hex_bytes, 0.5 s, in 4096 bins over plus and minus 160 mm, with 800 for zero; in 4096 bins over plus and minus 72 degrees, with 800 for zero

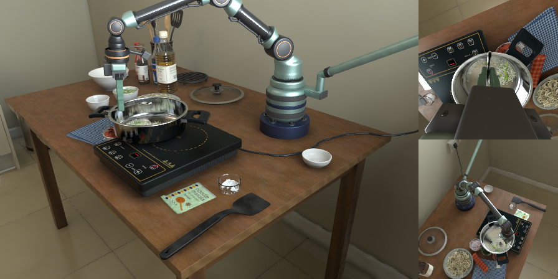R -278 391 1007, -7 100 -2, -28 0 96, 7. Camera 556, -1 45 89, 100 3 0

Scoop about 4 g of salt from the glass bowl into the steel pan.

86990A7B47F4A80838FFF
